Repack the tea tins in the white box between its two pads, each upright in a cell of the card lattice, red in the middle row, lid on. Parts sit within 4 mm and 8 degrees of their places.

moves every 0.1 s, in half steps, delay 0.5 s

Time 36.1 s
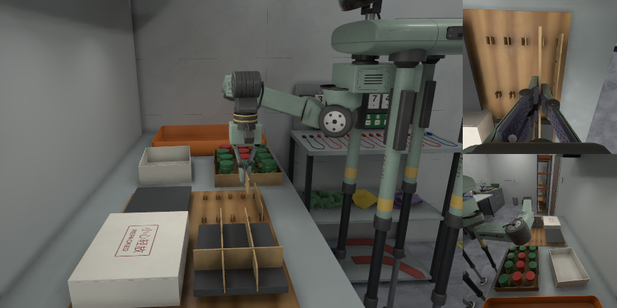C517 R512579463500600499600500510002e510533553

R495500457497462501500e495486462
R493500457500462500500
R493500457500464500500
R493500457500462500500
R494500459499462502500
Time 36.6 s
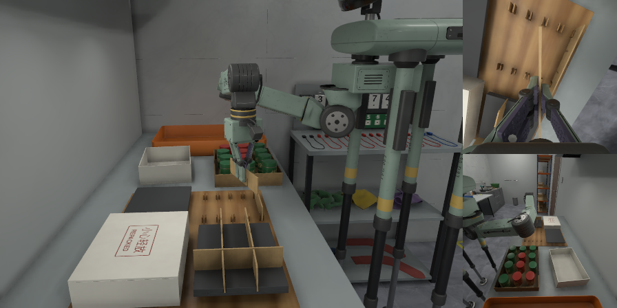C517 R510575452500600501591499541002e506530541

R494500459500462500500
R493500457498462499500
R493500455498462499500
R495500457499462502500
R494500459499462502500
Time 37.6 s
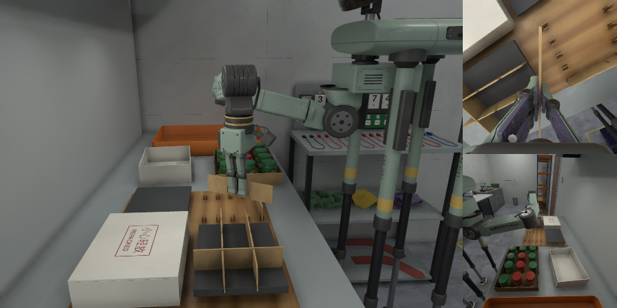C517 R507575429500600500543500590002e503531519

R496512464497470501500
R496520475500478500500
R497516486500488500500
hold
hold
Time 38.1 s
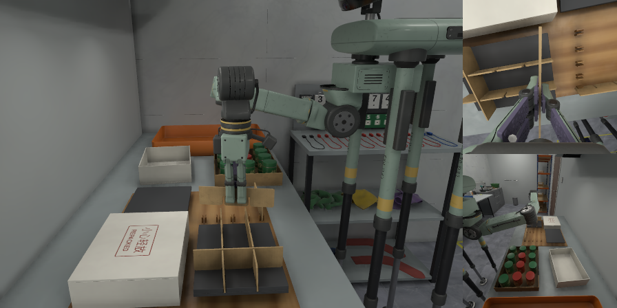C517 R505576418500600501510499600002e504530508

hold
R502506501
R504514501501500498500
R502522501
R500526500
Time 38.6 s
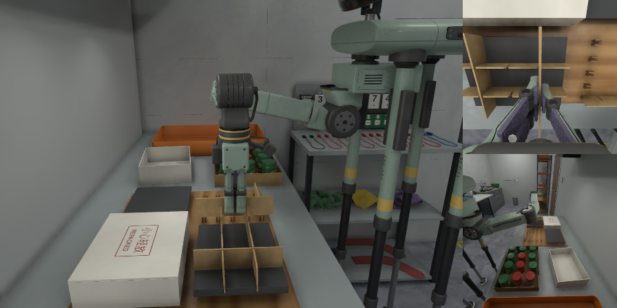C517 R504579413500600500496500600002e505532502

R499524502
R499520502
R500518500
R500518500
R500520500
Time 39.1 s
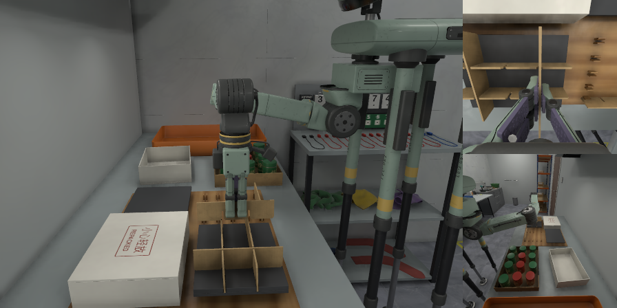C517 R505581413501600500496500600002e504533503

R500524500
R500520500
R500514500
R500508500
R500504500
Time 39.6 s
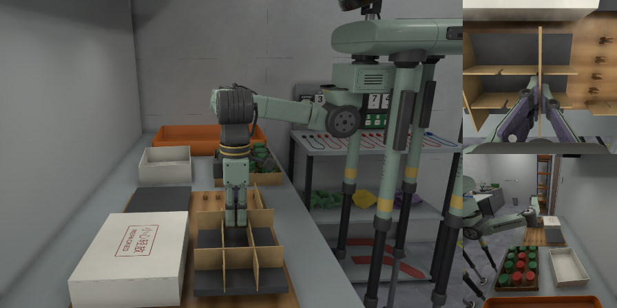C517 R505587414501600500496500600002e504536503

hold
hold
hold
R500500500500500500510
R500500500500500500507
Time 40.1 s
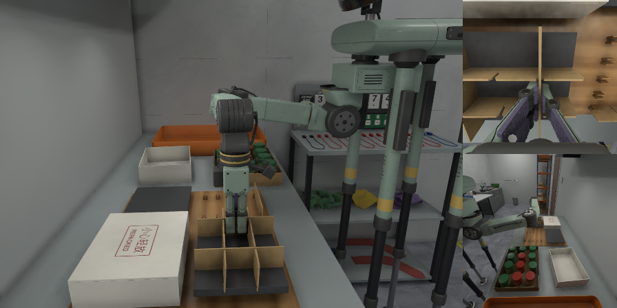C517 R505591414501600500496500600002e503538503

hold
hold
R500494500
R500484500
R500466500
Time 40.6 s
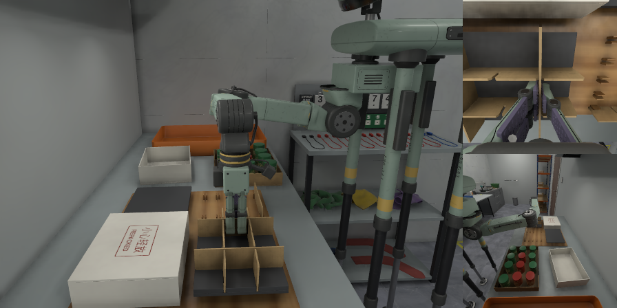C517 R505591414501600500496500600008e503538504

R500448500
R502438507500506500500
R508444520500516500500
R511460534500528500500
R513482539500534500500
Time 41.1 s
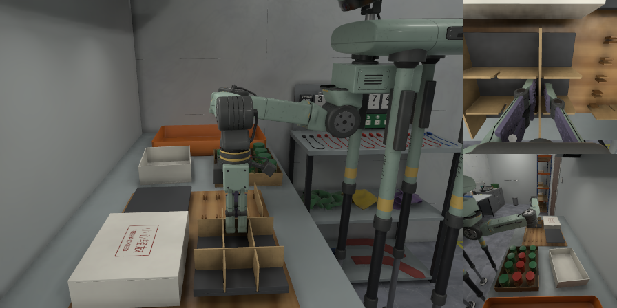C517 R505589414501600500496500600013e503537503

R513496541500536500500
R514500542500536500500
R514500542500536500500
R514500542503536499500
R514500542503536499500
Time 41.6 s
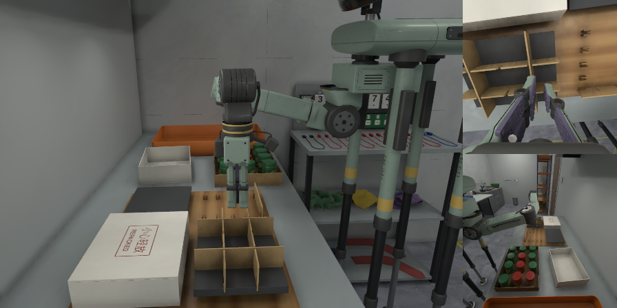C517 R506576418501600500510500599013e504530507

R514500542500536500500
R514500544500536500500
R514500542500536500500
R514502542501536498500
R514500544501536498500
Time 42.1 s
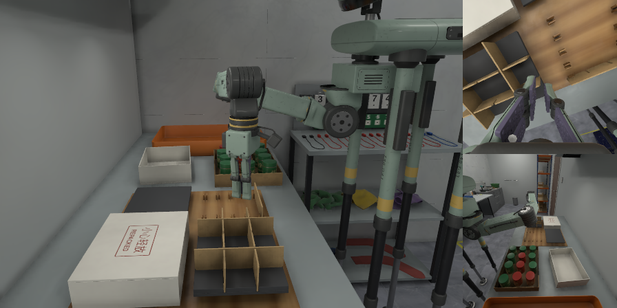C517 R510576429500600500542500591013e504528518

R514500544500536500500
R514500542502536501500
R514500542502536501500
R514500542500536500500
R514500544500536500500
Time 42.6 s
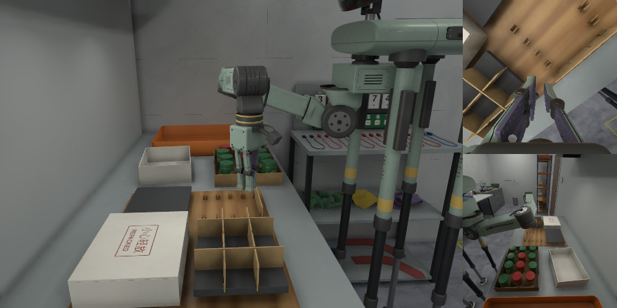C517 R514576441500600500569500572013e506525529

R514500544501536498500
R514500542501536498500e514500542
R514500542500536500500e507518539
R513508541500536500500e506524536
R513520541500536500500e511514538
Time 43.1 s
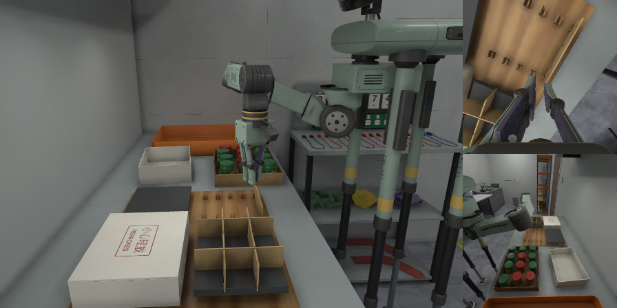C517 R517576452499600499589501546013e509521541

R510530529501526498500
R504538517503514499500
R500534504
R500518500500500500500
hold
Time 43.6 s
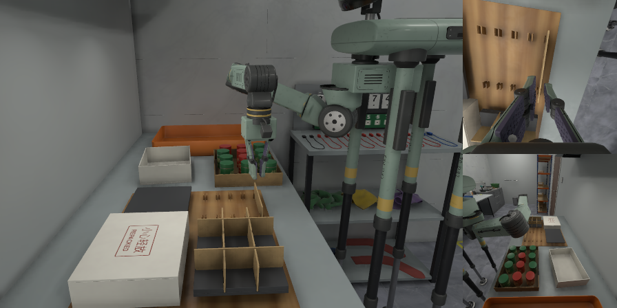C517 R521577463500600499599501514013e513523552

hold
hold
R500518496
R498536493500502500500
R498554493
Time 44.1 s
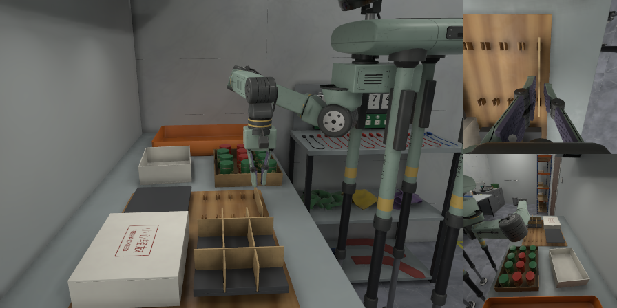C517 R522584466500600500600500505013e513525556

R499560497
R500554500
R500538500
R500520500
hold
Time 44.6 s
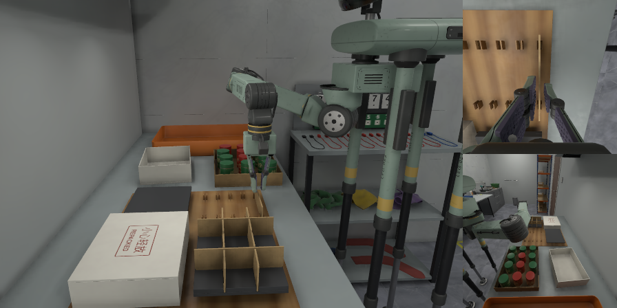C517 R522589465500600500600500504013e513526555

R500500500
R500500500499500502487
R500500500
R500500500500500500500
hold
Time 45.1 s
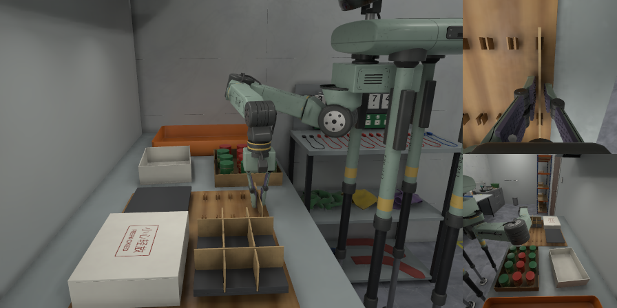C517 R521600465500600500600500504013e511531554

hold
hold
hold
hold
R500478500
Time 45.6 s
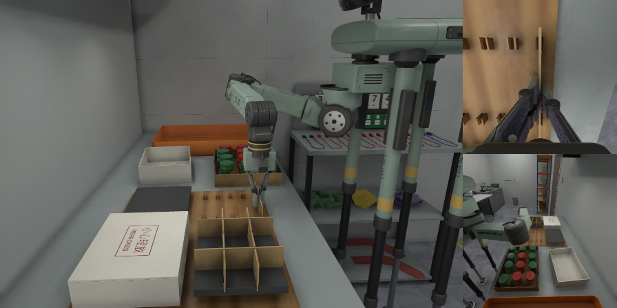C517 R521600465500600500600500504003e511531554

R500452500
R500422500
R501404498500498500500
R496408483500488500500
R494428466503478499500
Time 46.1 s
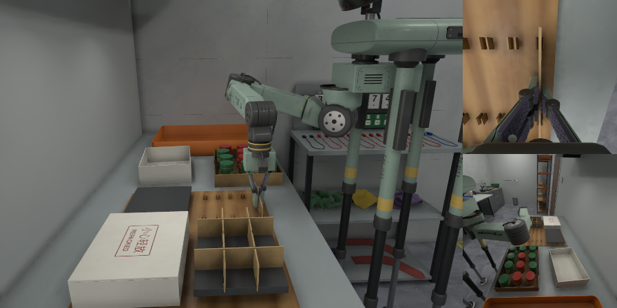C517 R521599465500600500600500504002e511531554

R488460451503468499500
R488486446500464500500
R487498444500462500500
R487500444500460500500
R485500443500460500500
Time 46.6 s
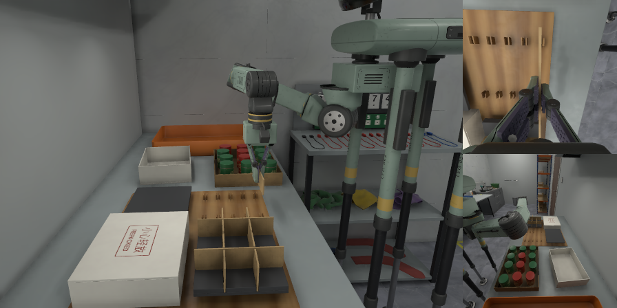C517 R521578463499600499600501510002e513523554

R485500443497462501500
R487500444497462501500
R487500444500462500500
R487500444500462500500
R487500444500462500500
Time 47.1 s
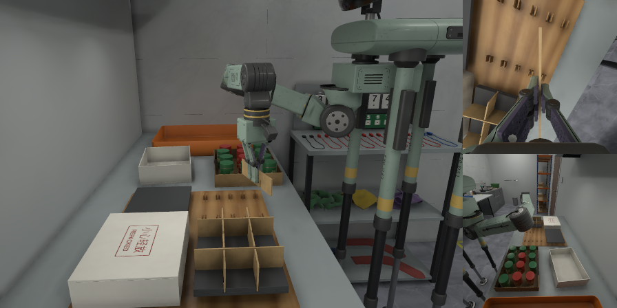C517 R518575449500600501591499542002e508523539

R486500446499462502500
R486500446499462502500
R487500444498462499500
R487500444498462499500
R486500446499462502500
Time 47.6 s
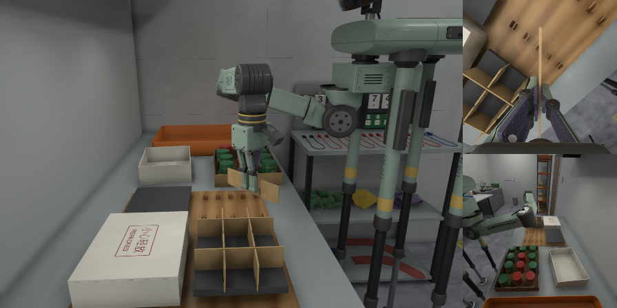C517 R514575434501600500571499570002e505526524

R487500444499462502500
R487500444499462502500
R489500445498462499500
R489500445498462499500
R485504448499464502500
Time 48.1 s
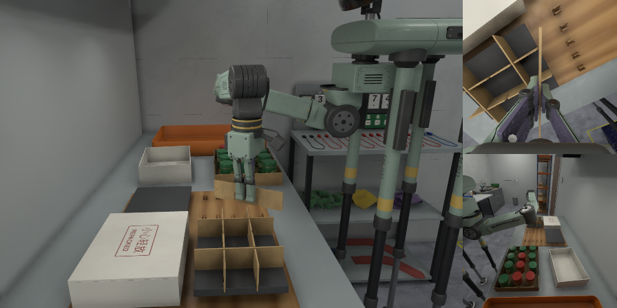C517 R511575419501600500543499590002e504529510

R488514457499470502500
R493520467499478502500
R496516483
R498506493498496499500
R500500500
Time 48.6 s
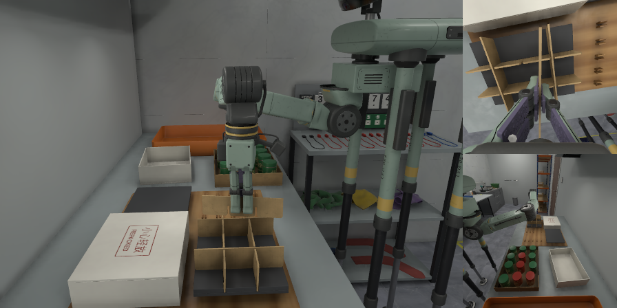C517 R507575405501600500510500600002e507531495

hold
hold
hold
R498506499
R498514499
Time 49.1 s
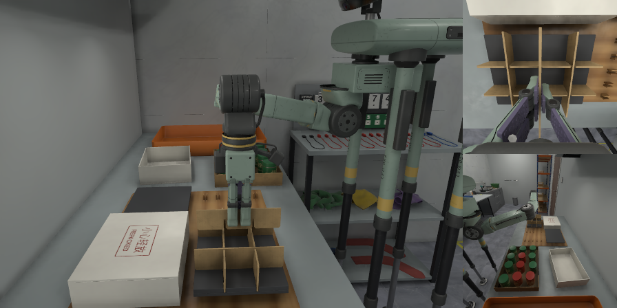C517 R506578399500600500496500600002e508533488

R498522499
R500526500
R500524500
R500522500
R500518500
R500518500
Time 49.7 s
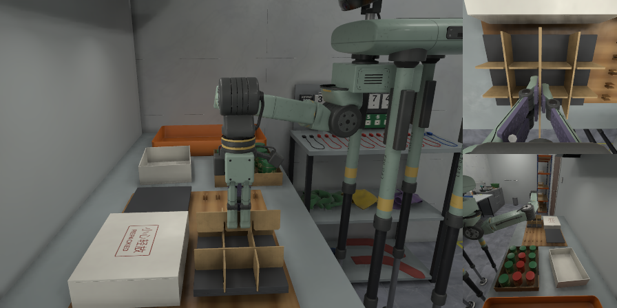C517 R506580399500600500496500600002e508534488

R500522500
R499526502
R500524500
R500516500
hold
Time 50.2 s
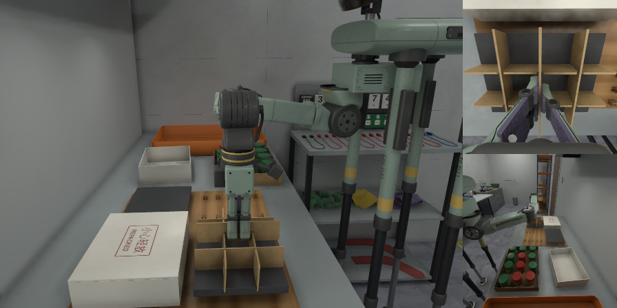C517 R506586399500600500496500600002e507536489

R500502500
hold
hold
hold
R500500500500500500510
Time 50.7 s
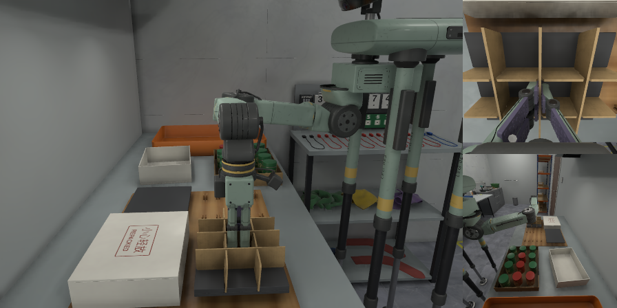C517 R506591399500600500496500600002e507539489

R500500500500500500507
hold
hold
R500494500
R500482500
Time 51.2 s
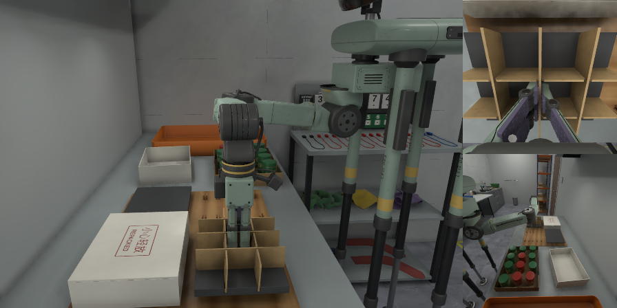C517 R506591399500600500496500600002e507539489

R500464500
R500446500
R499444502500506500540
R501456503502518501540
R500472504502530501540
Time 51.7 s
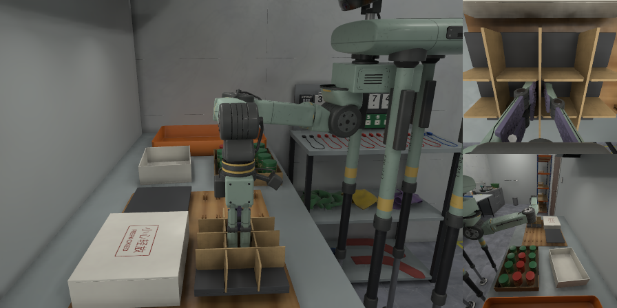C517 R506591399500600500496500600013e507539489

R502484505500536500540
R502492507500536500540
R500498506500536500540
R500500506500538500532
R500500506500538500500e498502506
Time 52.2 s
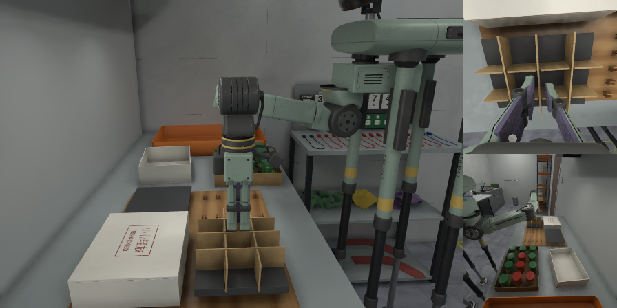C517 R506579399500600500504500600021e508533489

R500500506500536500500
R500500506500536500500
R500500506500536500500
R502500505500536500500
R502500505500538500500
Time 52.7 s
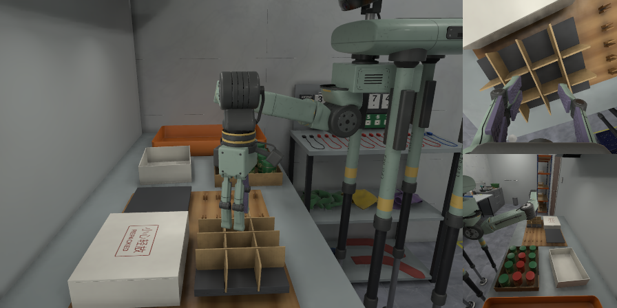C517 R506577401500600500538500593064e508531490

R500500506500538500500
R500500506500538500500
R500500506500536500500
R500500506500536500500
R500500506500536500500
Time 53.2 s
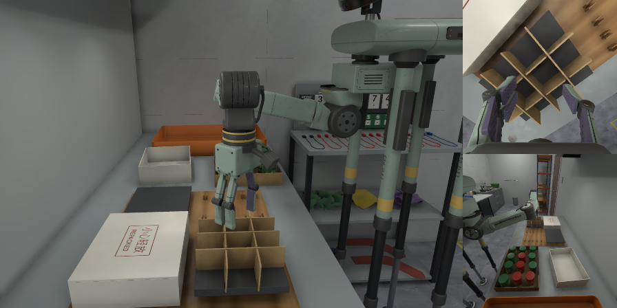C517 R506577403500600500566500575074e508530492

R500500504500536500500
R502500505500536500500
R502500507500536500500
R500502506500536500500
R500504506500536500500
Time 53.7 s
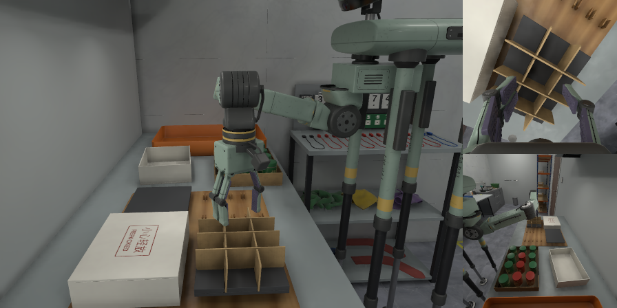C517 R506577404500600500587500549074e507529493

R500506504500532500500
R500506504500522500500
R499504502500512500500
hold
hold
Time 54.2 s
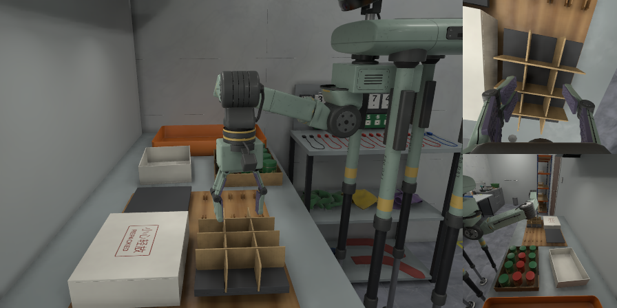C517 R506577406500600500598500521074e507527495

hold
R498514499
R496528500500498500500
R496544500
R498548499
R500548500
